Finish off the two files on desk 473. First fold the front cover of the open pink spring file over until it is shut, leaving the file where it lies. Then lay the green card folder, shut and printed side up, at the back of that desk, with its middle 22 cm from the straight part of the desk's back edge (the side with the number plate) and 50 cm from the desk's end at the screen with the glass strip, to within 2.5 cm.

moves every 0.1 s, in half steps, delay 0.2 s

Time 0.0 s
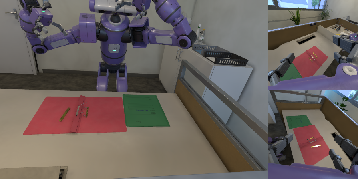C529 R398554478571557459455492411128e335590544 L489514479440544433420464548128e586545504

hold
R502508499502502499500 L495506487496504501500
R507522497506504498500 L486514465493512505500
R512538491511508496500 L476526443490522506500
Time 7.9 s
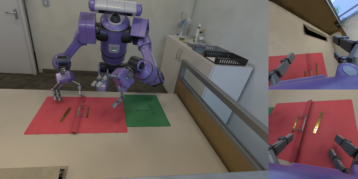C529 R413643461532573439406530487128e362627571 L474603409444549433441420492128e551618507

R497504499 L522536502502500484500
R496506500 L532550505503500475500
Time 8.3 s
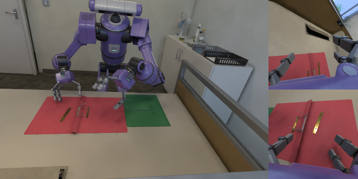C529 R412643461532573439406530487128e362627571 L477606409446552434436423491128e552618508

R496506500 L531558503505500468500
R496506500 L527560503505500468500
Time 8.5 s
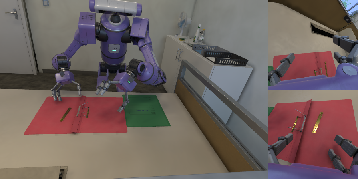C529 R412643461532573439406530487128e362626572 L481613409453559435428432490128e555617508

R494506500 L522562502505500468500
R496504501 L520566503507500467500
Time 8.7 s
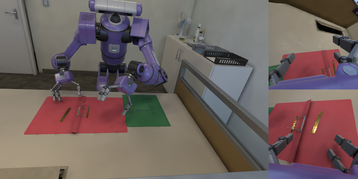C529 R411643460532573439406530487127e361626572 L484619410460565436420441490128e557616508

L518568502505500468500
L513570501504500471500
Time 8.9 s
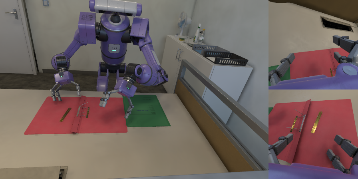C529 R411644460532573439406531487127e361626572 L487626410469571437413452489128e557615508

L511568502505500474500
L510554503503500480500
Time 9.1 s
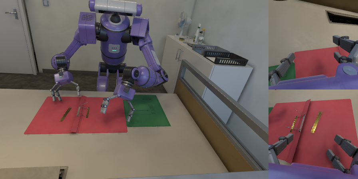C529 R411644460532573439406531487127e361626572 L489634410478575438408463488128e556615507

L507538502501500487500
L503522501502500493500
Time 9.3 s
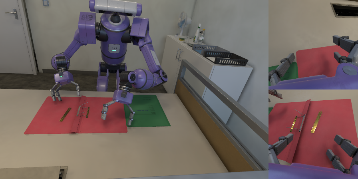C529 R411644460532573439406531487127e361626572 L490642410486578440404473488128e555615507

hold
hold
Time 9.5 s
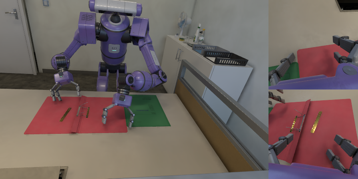C529 R411644460532573439406531487127e361626572 L491646410490579440403479488128e554616507

hold
R500500500502502499500
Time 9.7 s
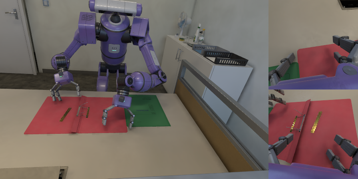C529 R411644460532573439406531487127e361626572 L491647410491580440403480487128e554616507

R500496500
R499494498
R499494498
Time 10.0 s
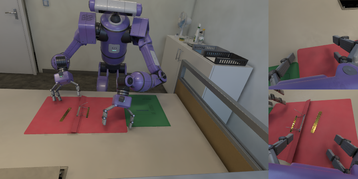C529 R410644460532573440406531487127e361626572 L491647410491580440403480487128e554616507

R502496499499500503500
R504500500499500509500
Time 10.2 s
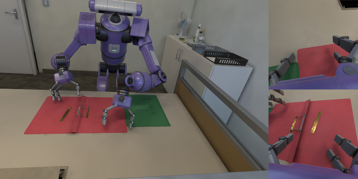C529 R410643460532573440406531488127e361626571 L491647410491580440403480487128e554616507

R507508502498500516500
R507514502496500519500
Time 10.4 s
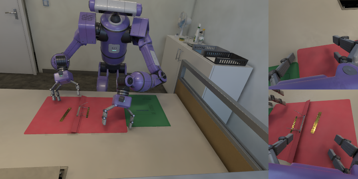C529 R410643460531573440406530488127e361626571 L491647410491580440403480487128e554616507

R504514500499500513500
R503512501500500506500
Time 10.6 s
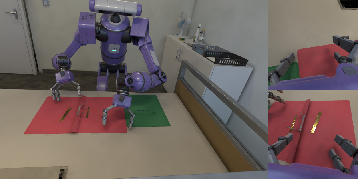C529 R411643460527574439404525488128e361627570 L491647410491580440403480487128e554616507

R500512500
hold
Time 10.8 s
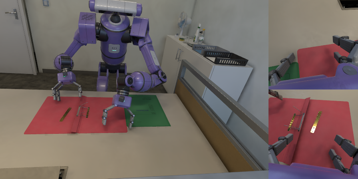C529 R412644460522575438403518487128e362627569 L491647410491580440403480487128e554616507

R503510501
hold
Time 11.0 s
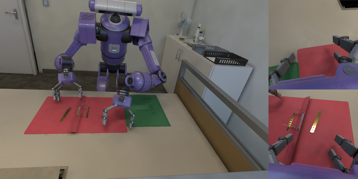C529 R412645460521576438402517487128e362627569 L491647410491580440403480487128e554616507

hold
R503504501 L485502495
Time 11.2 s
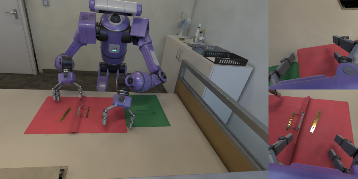C529 R412645460520576438402516487128e362627569 L491647410491580440403480488128e554616507

R503500501 L471504492500502500500
R500498500 L465506492
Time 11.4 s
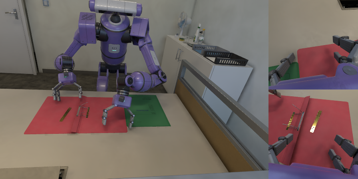C529 R412645460520576438402516487128e362627569 L491647410491580440403480487128e554616507

R500496500 L470506494
R500496500 L480506497
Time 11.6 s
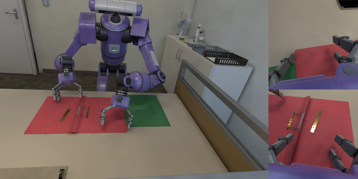C529 R412645461521576438402516487128e362627569 L488648410490580440403479488128e552616506

L491508499
L494508500
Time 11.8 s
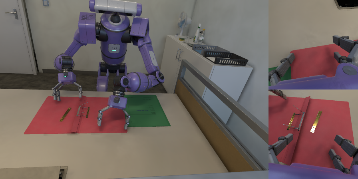C529 R412644461521576438402517487128e362627569 L485648409490580440403480488128e549616504

L494506500
L489506500
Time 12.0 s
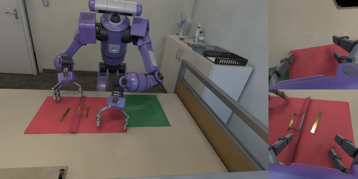C529 R412644461522576438402518487128e362627569 L484649409491580440403480488128e548617504

L487506499
L489506500
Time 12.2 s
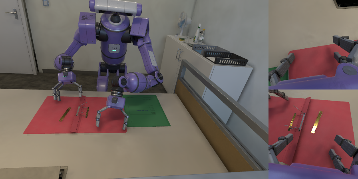C529 R412644461522576438402518487128e362627569 L483649409491580440403480488128e547617504

L491506499
R500502500 L494500500
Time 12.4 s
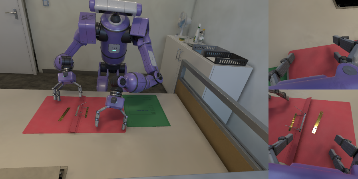C529 R412644461522576438402518487128e362627569 L482649409491580440403481488128e546617503

R499506498 L498496501
R500508500 L518494502
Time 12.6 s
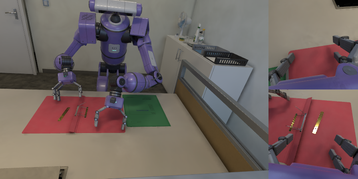C529 R412644461522576438402518487128e362627569 L481649408491580440403481488128e546617503

R502510499500500500500 L536494505
R502510499 L543498505
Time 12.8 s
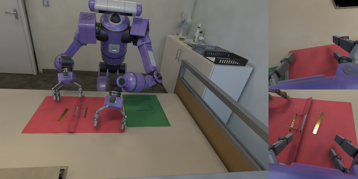C529 R412645461522576438402518488128e362627569 L481648409491580440403480488128e546616503

R502512499 L536502503
L520502501
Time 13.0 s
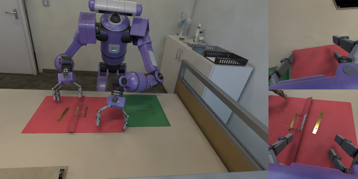C529 R412645461521576438402517487128e362627569 L485647409491580440403480488128e549616504

L506500500
hold
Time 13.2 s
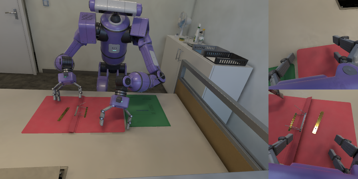C529 R411645460520576438402516488128e362627569 L489648410490580440403479488128e552616506

hold
L500502500
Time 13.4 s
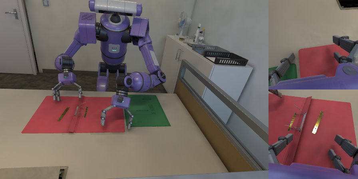C529 R411645460520576438402515487128e362627569 L490648410490580440403479488128e553616506

L500506500
L498510501
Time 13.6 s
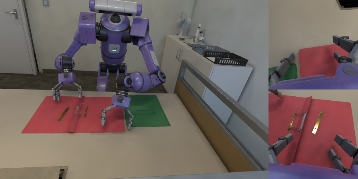C529 R411645460520576438402515487128e362627569 L490648410490580440403479488128e553616506

L497510499
L497510499500502500500
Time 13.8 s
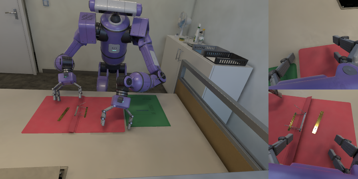C529 R411645460520576438402515487128e362627569 L490648410490580440403479488128e553616506

L497512499
R499502498500500500500 L499500498501500502500
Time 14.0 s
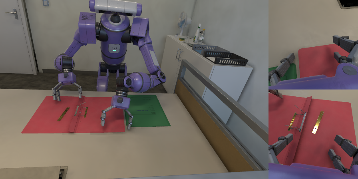C529 R411645460520576438402515487128e362627569 L490649410491580440403480488128e552617506

L499500498
hold
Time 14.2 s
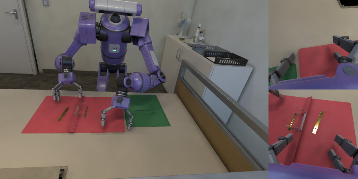C529 R412645461520576438402515487128e362627569 L490649410491580440402481489128e552616506

hold
hold
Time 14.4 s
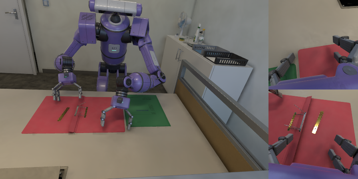C529 R411645460519576438402514487128e362627568 L489649410491580440403480489128e552616506

hold
L496502500
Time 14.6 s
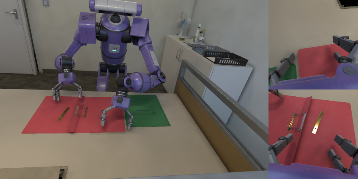C529 R411645460520576438402515487128e362627568 L489649410490580440403480489128e552616506

L489502500498502501500
L480502499
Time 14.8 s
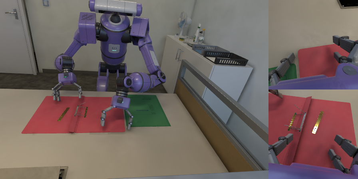C529 R411645460520576438402515487128e362627569 L490649410490580440403480489128e552616506

L478500498
R500502500 L486490497499500515500
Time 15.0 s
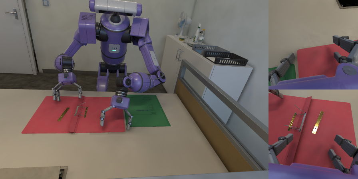C529 R411645460520576438402515487128e362627569 L488649410490579440403480490128e552617506

L496476500498500529500
L504466500496500534500
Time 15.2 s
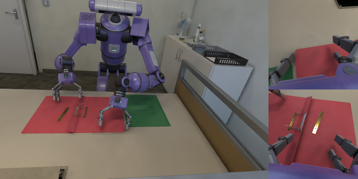C529 R411645460519576438402515487128e362627569 L486648409489579440403479490128e551617506

R502502499 L504462500495500536500
L506460500495500536500
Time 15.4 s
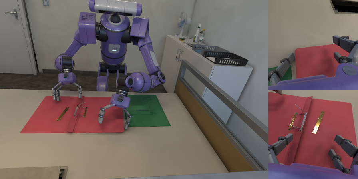C529 R411645460519576438402515487128e362627569 L486645410480577439406467490128e553618508

L506458500495500536500
L508458499495500536500
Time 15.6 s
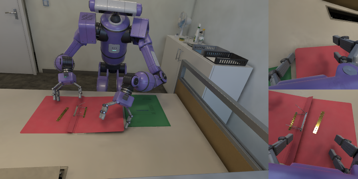C529 R411645460519576438402515487128e362627568 L487641410469572438412454490128e556619511

L509458501496500534500
L506456500496500534500
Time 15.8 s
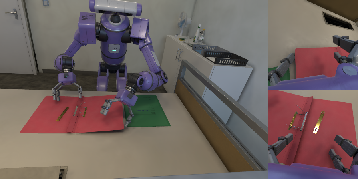C529 R411645460519576438402515487128e362627568 L488636410459566437419442491128e558620514

L506454500496500534500
L504456500497500527500
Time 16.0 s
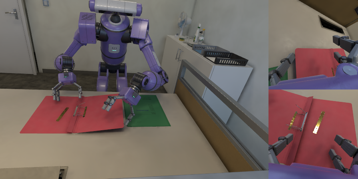C529 R411645460519576438402515487128e362627568 L489631410451559436428431492128e560621517

L497456499496500519500
L489456498498500511500
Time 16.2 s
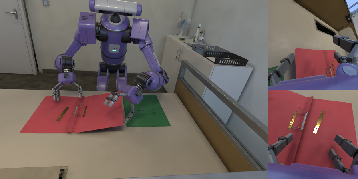C529 R411645460519576438402515487128e362627568 L490626410444552435437423493128e562622520

R502502499 L480458497500500506500
R504502500 L471454496
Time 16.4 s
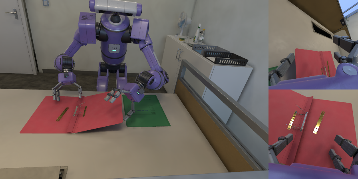C529 R411645460519576438402515487128e362627568 L489621410441547435442419494128e562622520

R506502500 L464454495
R508502499 L457458495499500498500
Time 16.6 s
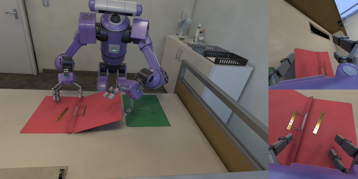C529 R411645460519576438402514487128e362627568 L486616409440546435443418494128e561621518

R506502500 L455460494500500496500
R506504500 L455462494500500496500
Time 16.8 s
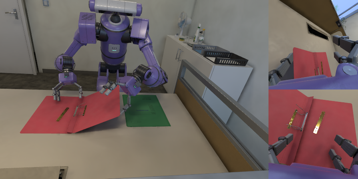C529 R412645460519576438402515487128e362628568 L482611409440546435443418494128e559620515

L459466494500500496500
R504502500 L475480497
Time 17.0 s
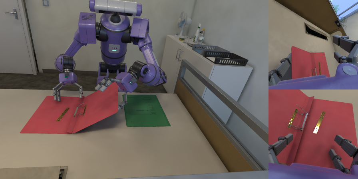C529 R413645460519576438402515487128e363628568 L477606408441548435442419494128e556618511

L491494499
hold
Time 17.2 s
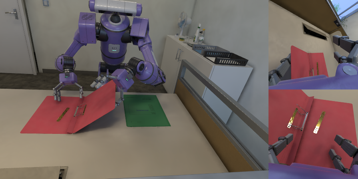C529 R413645460519576438402514487128e363628568 L473603408442549435440420494128e553616507

hold
R503482490505500492500 L483484500500504500500
R505458481509500484500 L465468498502508499500
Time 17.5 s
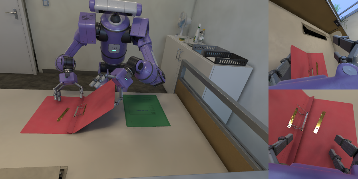C529 R413645460519576438402514487128e363628567 L472603408442549435440420493128e552616506

R503436475513500478500 L448458494503508497500
R504422477516500475500 L442454495503506497500
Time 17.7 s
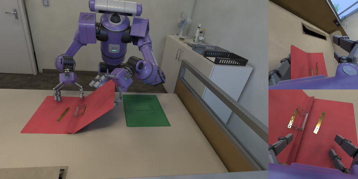C529 R414644460521577439402517488128e363628565 L471601408441549435440420494128e551615505

R502412482515500473500 L436454495503504497500
R500410489515498473500 L433458494503504497500
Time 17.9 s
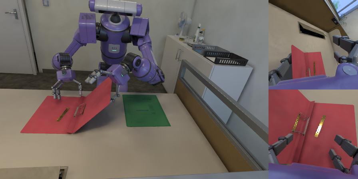C529 R414637457527577443404526489128e361627559 L466597407440550438439421495128e548612500

R502410499514498475500 L429464493503504497500
R506410504511498479500 L427470494504504499500
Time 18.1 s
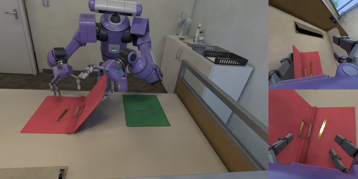C529 R414627455535577447407536491128e359625550 L459592407439552440438422495128e544608495

R511410506509498479500 L425474495504504499500
R516412509508498482500e495476442 L425480495503504497500
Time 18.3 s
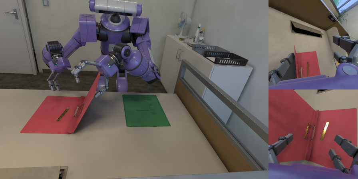C529 R414617455543576452411546493128e357622543 L451588406439553441437422495128e538604490

R523414508505496485500e480458448 L422488494503504497500
R527418504502496489500e466440455 L421494494503504497500
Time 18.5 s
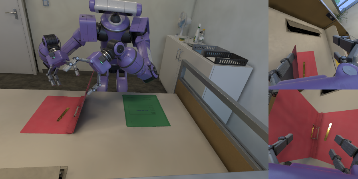C529 R415607456549574455415553494128e355619537 L442585406438555443436423495128e531600486

R526430501501498491500 L421498494503504497500
R523448500502498493500 L422502494504504499500
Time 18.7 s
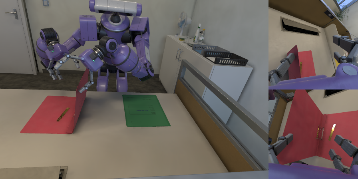C529 R418597457554572457419558494128e354615531 L433583405438556445435424495128e525597483

R514472499 L431508493502502499500
R500494500 L447512497502504499500
